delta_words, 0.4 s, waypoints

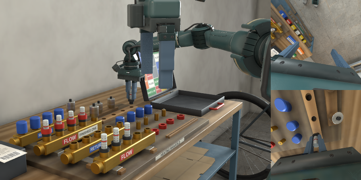R -18 397 1529, 0 100 0, -84 0 55, 15. L 33 118 607, 0 100 0, 20 0 -98, 110. Base. Camera 480, 0 24 97, 100 0 0

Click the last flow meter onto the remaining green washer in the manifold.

R right 8 up 39 near 156 tipaway 0 close 3 L right 0
